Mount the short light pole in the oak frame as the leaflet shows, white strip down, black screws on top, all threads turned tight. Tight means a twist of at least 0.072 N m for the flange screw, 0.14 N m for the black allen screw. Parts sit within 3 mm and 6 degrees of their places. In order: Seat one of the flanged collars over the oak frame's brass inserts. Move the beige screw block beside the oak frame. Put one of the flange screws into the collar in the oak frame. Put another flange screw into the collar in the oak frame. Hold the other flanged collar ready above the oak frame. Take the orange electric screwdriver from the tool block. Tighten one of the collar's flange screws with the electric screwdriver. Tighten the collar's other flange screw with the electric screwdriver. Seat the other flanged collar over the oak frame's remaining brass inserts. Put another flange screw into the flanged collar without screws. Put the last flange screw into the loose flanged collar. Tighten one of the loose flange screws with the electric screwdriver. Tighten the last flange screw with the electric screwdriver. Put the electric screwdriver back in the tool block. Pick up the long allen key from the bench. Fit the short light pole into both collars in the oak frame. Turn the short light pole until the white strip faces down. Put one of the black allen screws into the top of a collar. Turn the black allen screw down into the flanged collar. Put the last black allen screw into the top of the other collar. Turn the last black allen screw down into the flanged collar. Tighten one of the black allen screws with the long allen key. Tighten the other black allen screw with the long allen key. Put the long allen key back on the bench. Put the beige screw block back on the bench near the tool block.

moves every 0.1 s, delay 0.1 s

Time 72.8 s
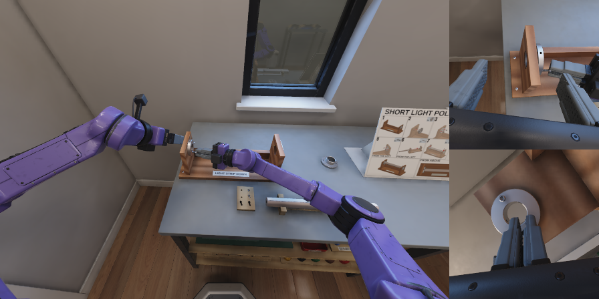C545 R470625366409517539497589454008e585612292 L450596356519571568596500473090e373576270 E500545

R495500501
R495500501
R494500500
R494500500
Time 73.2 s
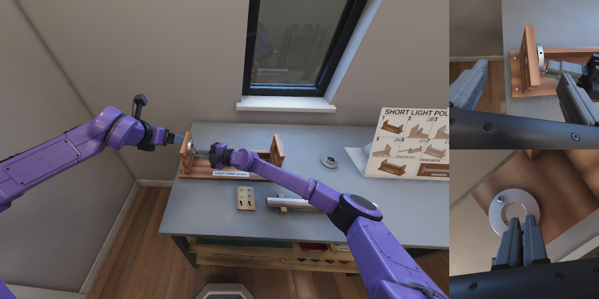C545 R468625366410518539498589454008e583611293 L450596356519571568596500473090e373576270 E500545

R494500500
R495500500
R495500500
R500500500
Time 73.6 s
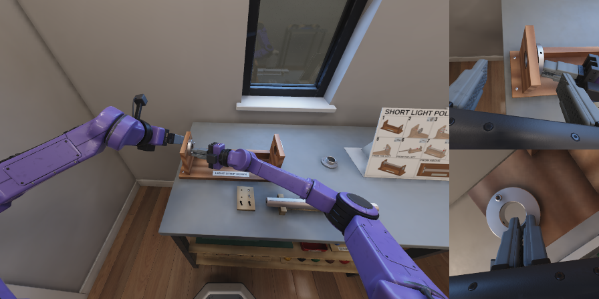C545 R466625366409518539498589454008e582611294 L450596356519571568596500473090e373576270 E500545

hold
hold
hold
hold
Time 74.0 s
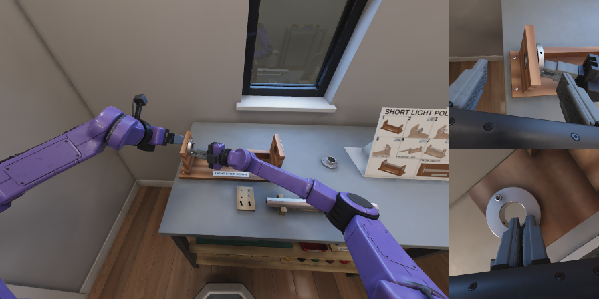C545 R466625366410518539498589454008e582610294 L450596356519571568596500473090e373576270 E500545

hold
R500500500500500500512
hold
hold
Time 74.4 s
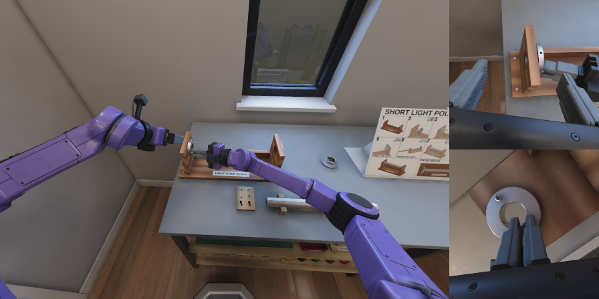C545 R466625366410518539498589454018e582610294 L450596356519571568596500473090e373576270 E500545

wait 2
R502500499
R506499497500500500508
R513493491
R519486485500500498511
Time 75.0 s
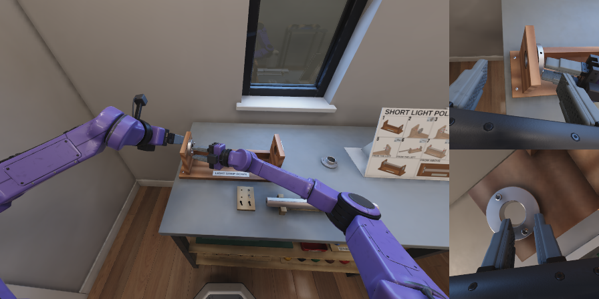C545 R467625366410518539498589454028e583610293 L450596356519571568596500473090e373576270 E500545

R525475483501501495500
R530467485500501492511
R535460491500502489500
R538456496500503487511
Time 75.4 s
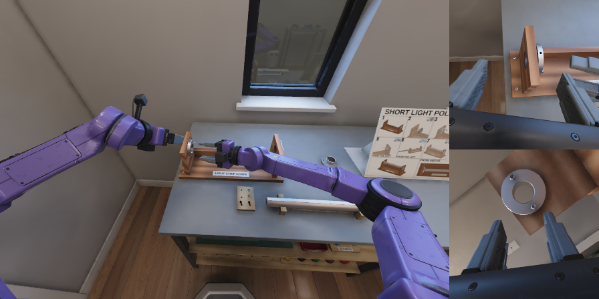C545 R477615360412524540503589454050e594595294 L450596356519571568596500473090e373576270 E500545

R540454500500503486500
R540454501500503485509
R540454501500502485500
R540454500500502485500
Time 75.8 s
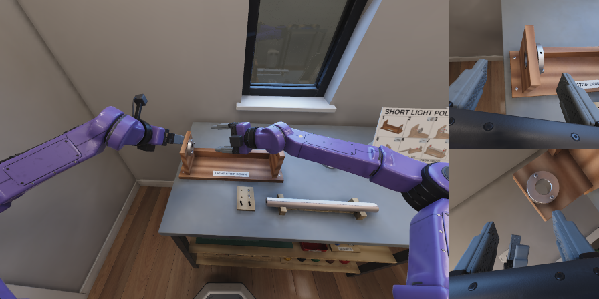C545 R492598360419539544517587454070e604574288 L450596356519571568596500473090e373576270 E500545

R542462500499503485500
R545473500499503483500
R551492501500503481500
R556508502500503480500
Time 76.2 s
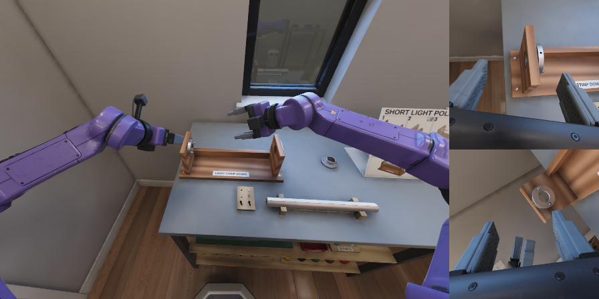C545 R508586360430555546532582452070e610564281 L450596356519571568596500473090e373576271 E500545

R559521502500504479500
R561525502500505478500
R562527501500505478500
R562527501499504478500
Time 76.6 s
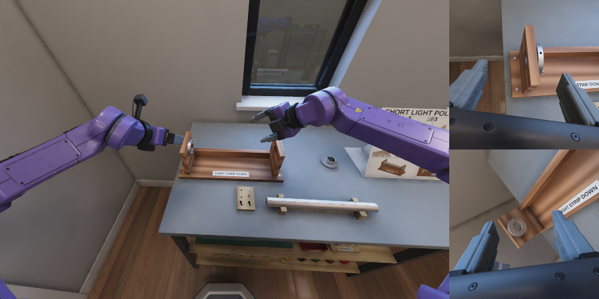C545 R530593360450571550550571450070e615561273 L450596356519571568596500473090e373576270 E500545

R562528501499504478500
R563527502499504478500
R563527501500505477500
R563526501500505477500
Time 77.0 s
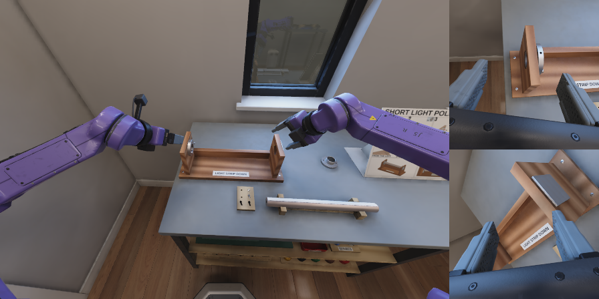C545 R553603360473582551565555447070e620561267 L450596356519571568596500473090e373576270 E500545

R563526501500504477500
R564525501500504478500
R563525501500505478500
R563524501500505478500
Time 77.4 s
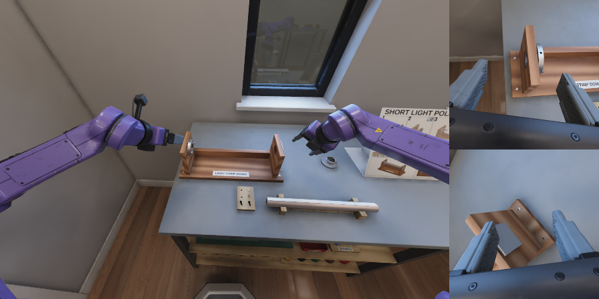C545 R577613360500585552574535443070e623562262 L450596356519571568596500473090e373576270 E500545

R563524500499505477500
R563524500499505477500
R560525503500504479500
R556528507500503482500
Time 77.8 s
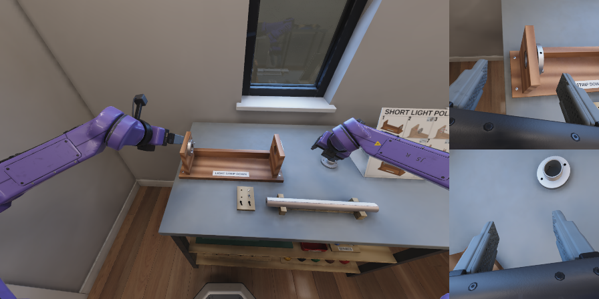C545 R600622360527582551577513438070e624564259 L450596356519571568596500473090e373576270 E500545

R547531512500503487500
R538534517500502491500
R525530517
R516524514
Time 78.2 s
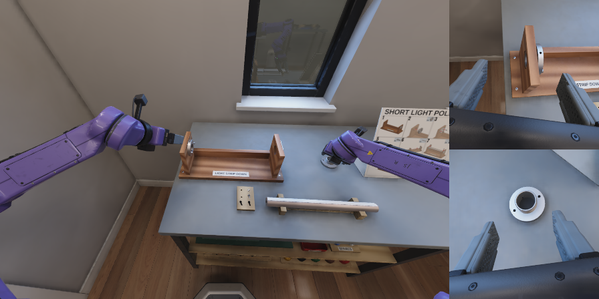C545 R617633365540577549577501436070e623566262 L450596356519571568596500473090e373576270 E500545

R508513509
hold
hold
hold
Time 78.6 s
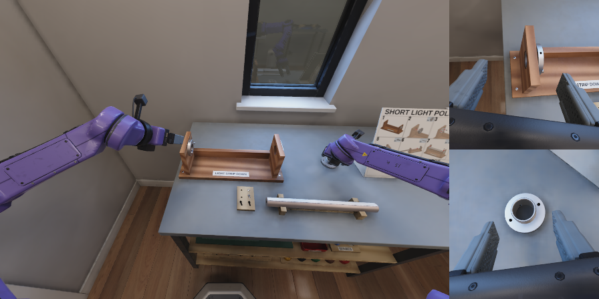C545 R620638368541577549577501436070e622568265 L450596356519571568596500473090e373576270 E500545

R502503503500500500494
R505507507
R509514513500500499500
R512519516
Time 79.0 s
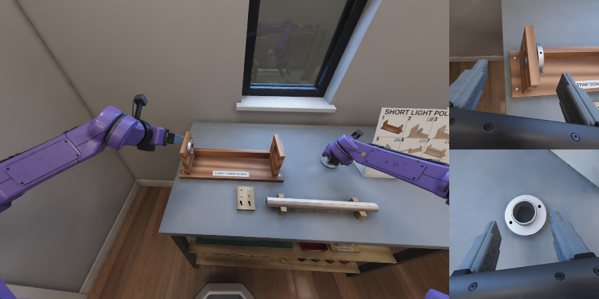C545 R621640369541577549577500436064e622568267 L450596356519571568596500473090e373576271 E500545

R513521517
R512520515
R508514510
R505509506
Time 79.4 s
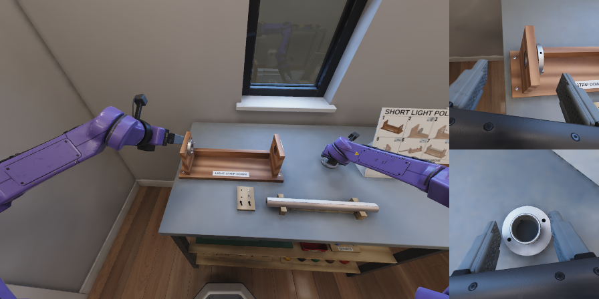C545 R626647375542576549577500436064e618570272 L450596356519571568596500473090e373576270 E500545

hold
hold
hold
R500500500500500500460
R500500500500500500460
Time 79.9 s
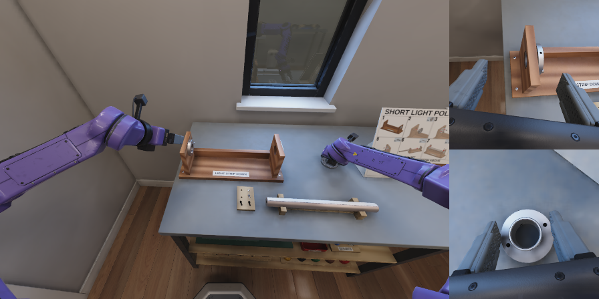C545 R626649376542576550577500436064e617572274 L450596356519571568596500473090e373576270 E500545

R500500500500500500460
R499500500500500500490
R499499500500500500490
R500499500500500500490
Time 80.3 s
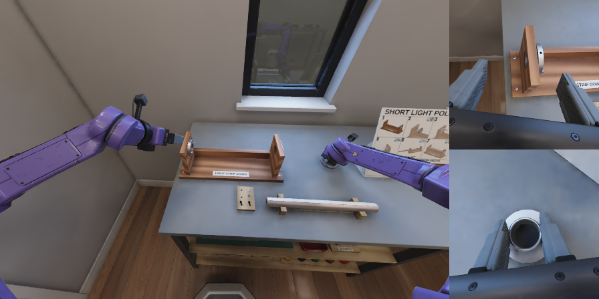C545 R626649376542576549577500436040e617572274 L450596356519571568596500473090e373576270 E500545

hold
hold
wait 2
R499492500 L505503498497499496500
R498482499 L511506496493498491500
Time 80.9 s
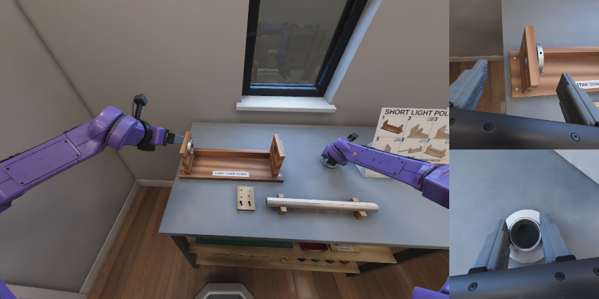C545 R626649376542576549577500436040e617572274 L450596356519571568596500473090e373576270 E500545

R491469498499498502500 L521511494487497484500
R482461495498496504500 L530514491481496478500
R468459493497492507500 L536515489477495474500
R456462490496489509500 L538513488475494472500
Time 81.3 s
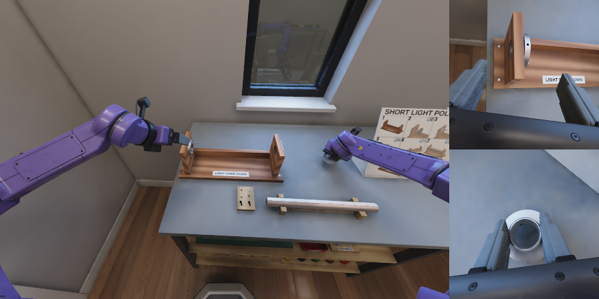C545 R623639376539578550578501438040e619568271 L457600354530576558595479478090e374577273 E500545

R447465488495487511500 L538509488474493472500
R442466487495486513500 L537505488474493472500
R441466487495486513500 L536502488473492473500
R441466487496485513500 L535498489473492473500
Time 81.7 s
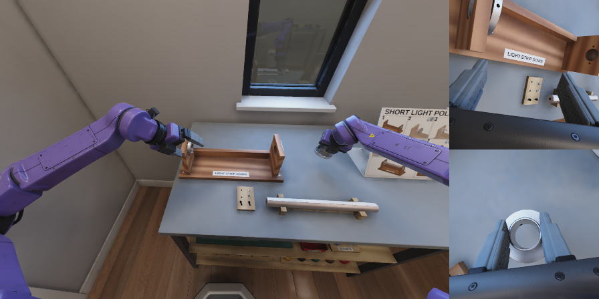C545 R605626372520584550586509450040e621564266 L471604349553577535582443500090e378582279 E500545

R441466488499484514500 L533494491472492474500e512521511
R440465488504483516500 L531491493471492475500
R439463489511482519500 L529489495470492476500
R439462490517482521500 L527487496470491477500
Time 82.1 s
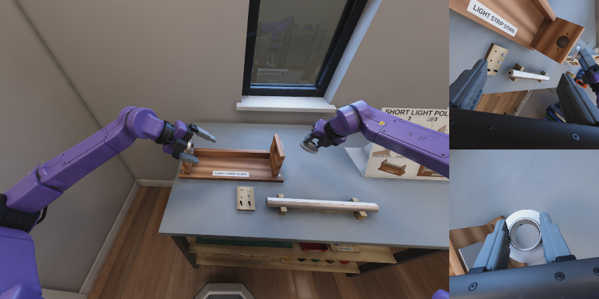C545 R583613368495586551592524468040e621561264 L484602345575564515557425533090e383589283 E500545

R439461490520481523500 L524485498470491477500
R439460489521481523500 L521483500469492478500
R439459488521480524500 L519482504469493478500
R439459487521480524500 L517482507469493478500
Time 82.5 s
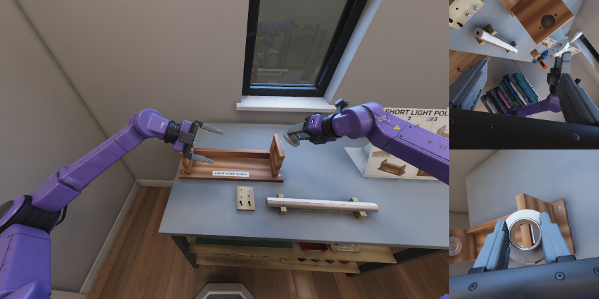C545 R560599364460566564585552499040e625566258 L493597345590544503530433568090e387596286 E500545

R439459486521480524500 L514483509468493479500
R440458485521481523500 L511482511468494479500
R443459486520482522500 L509482513469494480500e511514503
R449462487519484521500 L507484514471495482500e509511502
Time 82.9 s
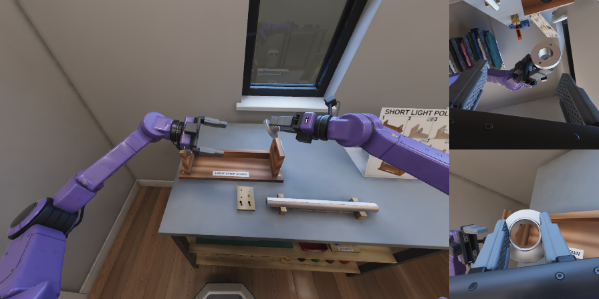C545 R537583359429532563563570535040e626570257 L499590348598518498508463592090e392603287 E500545

R461470490515487517500 L504488512477496486500
R474479492511491513500 L503492508484497490500
R486488496 L502496503492498495500
R495495498 L501497500497499498500
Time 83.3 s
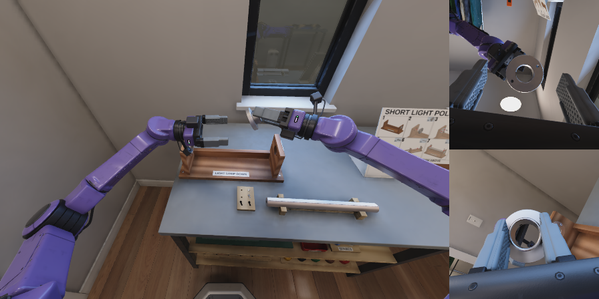C545 R522572355415504552539571558040e624579264 L501585352600498501499493600090e395607288 E500545

L500499499
hold
hold
L504498500500500500496
